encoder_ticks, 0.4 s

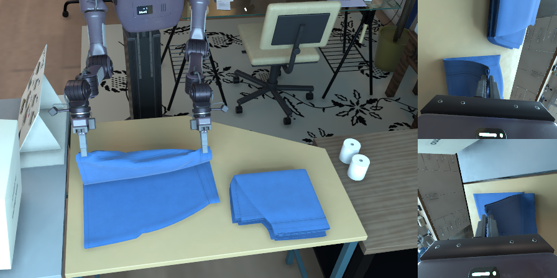R joints 39 5 15 79 12 -82 -108, 721 -388 199, 57 -10 -81, -80 14 -58, 4. L joints 35 -13 -15 66 17 -62 81, 743 32 112, 63 -11 -77, 76 -13 64, 5. Torso joints 744. Base. Camera 1899 -418 1363, -67 27 -69, 33 94 5
2495,2104,2216,2952,2180,1115,815,4,2448,1899,1875,2804,2244,1343,2974,5,744,0,0,2048

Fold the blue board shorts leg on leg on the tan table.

2478,2102,2217,2980,2180,1104,815,0,2427,1905,1864,2836,2254,1332,2969,7,744,9,-2,2048
